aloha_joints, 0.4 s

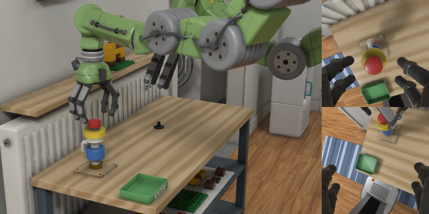R joints -7 -25 72 78 146 144 -149, 446 -59 262, 18 38 -91, 37 -88 -30, 126, tips 18 -74 147, 18 74 147, -18 74 147, -18 -74 147. L joints -19 35 41 16 143 114 -127, 603 12 168, 1 0 -100, -32 -95 0, 72, tips 18 44 147, 18 -44 147, -18 -44 147, -18 44 147. Torso joints 785. Base. Camera -230 1133 654, 46 -83 -32, -87 -49 0
[-0.327, 0.614, 0.719, 0.274, 2.496, 1.981, -2.219, 0.57, 0.018, 0.044, 0.147, 0.018, -0.044, 0.147, -0.018, -0.044, 0.147, -0.018, 0.044, 0.147, -0.127, -0.433, 1.260, 1.364, 2.541, 2.512, -2.598, 1.00, 0.018, -0.074, 0.147, 0.018, 0.074, 0.147, -0.018, 0.074, 0.147, -0.018, -0.074, 0.147, 0.785, 0.000, 0.000, 0.000]

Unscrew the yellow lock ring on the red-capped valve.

[-0.322, 0.633, 0.625, 0.287, 2.541, 1.893, -2.179, 0.44, 0.018, 0.036, 0.146, 0.018, -0.033, 0.146, -0.018, -0.033, 0.146, -0.018, 0.033, 0.146, -0.127, -0.432, 1.259, 1.364, 2.541, 2.512, -2.598, 1.00, 0.018, -0.074, 0.147, 0.018, 0.074, 0.147, -0.018, 0.074, 0.147, -0.018, -0.074, 0.147, 0.785, 0.000, 0.000, 0.000]
